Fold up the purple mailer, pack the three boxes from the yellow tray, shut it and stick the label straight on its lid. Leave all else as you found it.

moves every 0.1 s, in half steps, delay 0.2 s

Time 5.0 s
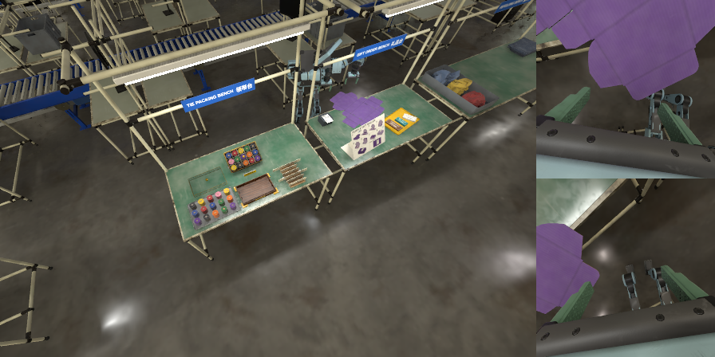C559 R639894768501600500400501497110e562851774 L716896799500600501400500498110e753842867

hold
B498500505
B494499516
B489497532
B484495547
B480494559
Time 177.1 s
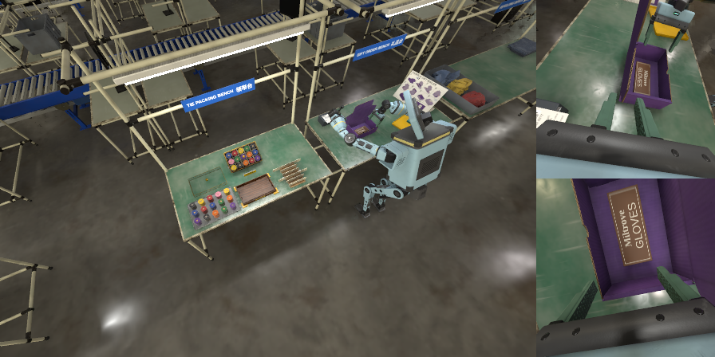C559 R753910660475596488456499590098e839873644 L671888651569564533544498410030e663862563

R609498514498522501500
R609500514498522501500
R609502514498522501500
R607502515498522501500
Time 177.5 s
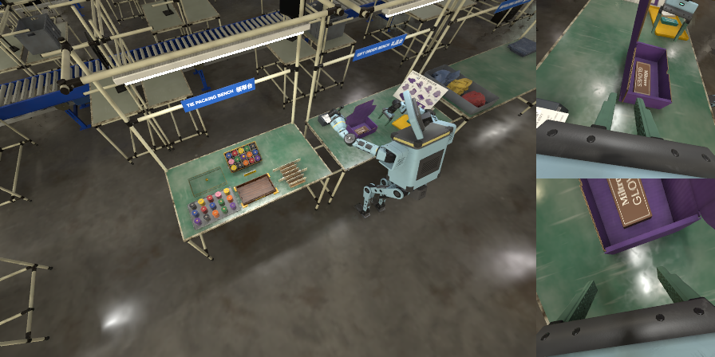C559 R776910663472596492468499595098e862873641 L671888651569564533544498410030e662862563

R608502517498522501500e592472455
R608504517498522501500e587466451
R608504517501522502500
R607504515501520502500
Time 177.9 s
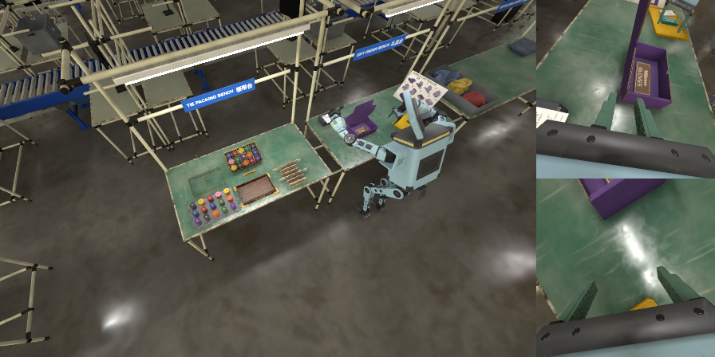C559 R799911666470595495484500599098e883869632 L671888651569564533544498410030e662862563

R608502517498522501500
R607502518498522501500
R608504517501522502500
R608502517501522502500
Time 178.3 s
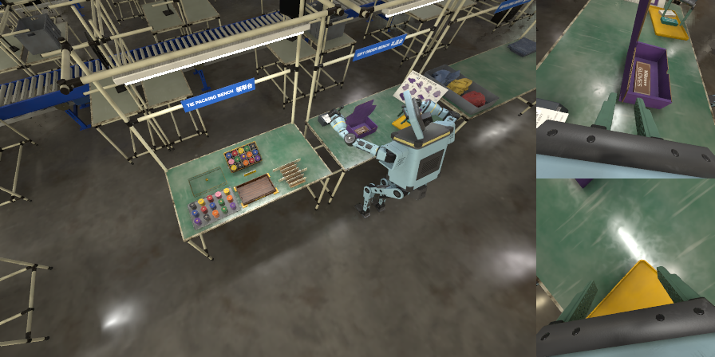C559 R820911670468595500498499600098e900861620 L671888651569564533544498410030e663862563

R608502517501522502500
R608504517500522500500
R608504517500522500500
R608504517499522503500
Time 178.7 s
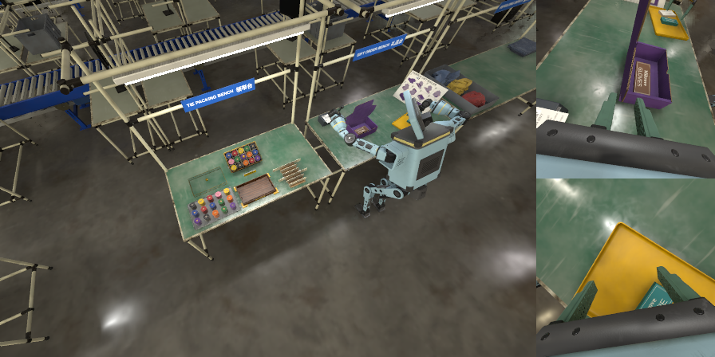C559 R844912673468594505515500599098e910851609 L671888651569564533544498410030e663862563

R608504517499522503500
R609504518501522502500e512482472
R609502518501522502500
R608502517501522502500
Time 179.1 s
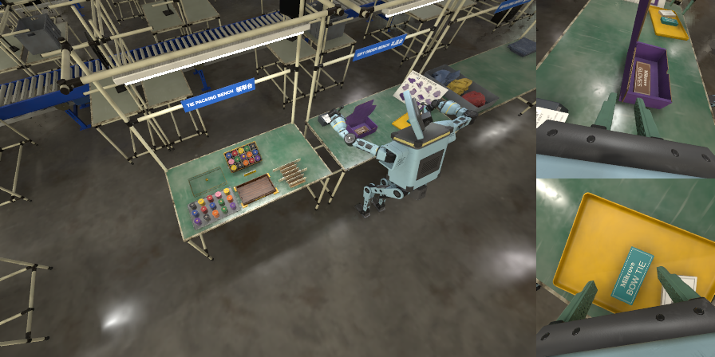C559 R870913677468594511533500594098e914842601 L671888651569564533544498410030e663862563

R610504516500522500500
R608504517500522500500
R602502518500520500500
R563502510500512500500
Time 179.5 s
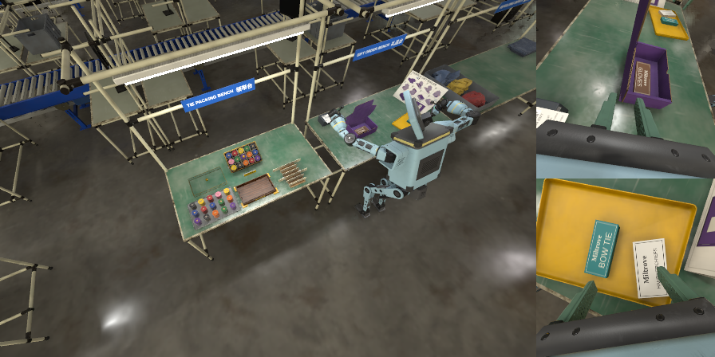C559 R894913681469593517548500588098e915841598 L671888651569564533544498410030e663862563

R523502503500506500500
hold
hold
R482528513502500499497
